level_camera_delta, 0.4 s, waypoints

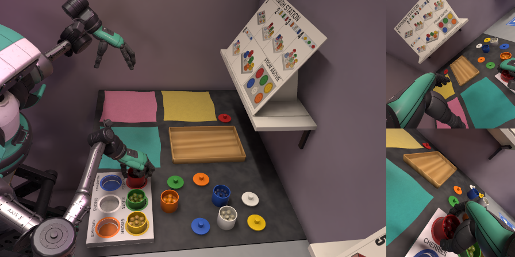R -118 851 755, 0 100 0, 98 0 20, 53, tips 15 10 124, 24 78 125, 6 79 126, -10 43 56, -22 42 51. L -221 556 983, 0 100 1, -99 0 -13, 96, tips 15 12 123, 21 -106 124, 4 -106 125, -13 -107 122, -28 -104 102. Base. Camera 1694, 6 64 77, 100 -10 0

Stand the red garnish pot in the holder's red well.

R500516500500500500485t501516499i499493499m500492498r500500500l500500500 L500500500 B500500500
